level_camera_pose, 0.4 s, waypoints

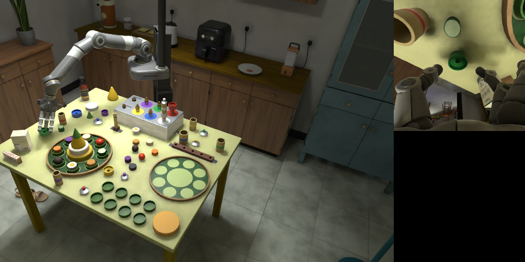R -881 1190 1576, -26 96 -13, 29 -5 -96, 77, tips 0 -51 176, 30 124 157, 0 49 178, -30 125 157. Base. Camera 2133, 5 60 80, 100 -8 0
R280798644474596487529495404077t500500500i500500500m500500500r500500500 B500500500

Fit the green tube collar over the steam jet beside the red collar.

R273803642472595486528494404078
